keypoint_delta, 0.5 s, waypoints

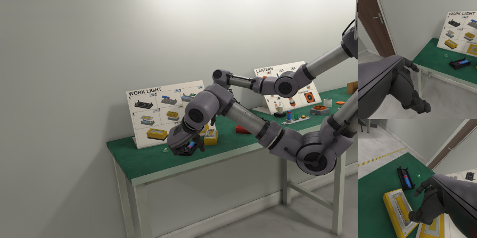R 94 411 1341, -4 100 -2, -92 -4 -39, 24, tips 15 19 124, 23 74 126, 5 43 74, -11 40 66, -27 37 60. L -8 350 889, 22 86 46, 93 -5 -35, 58, tips 15 3 124, 25 -95 126, 5 -44 74, -11 -40 66, -27 -38 59. Base. Camera 493, -3 27 96, 99 10 0

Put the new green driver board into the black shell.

R500500500503500502495499499t500500500m500501499r500500500l500500500 L500500500503499499495500502t500500500i500500500m500500500r500500500l500500500 B576515582
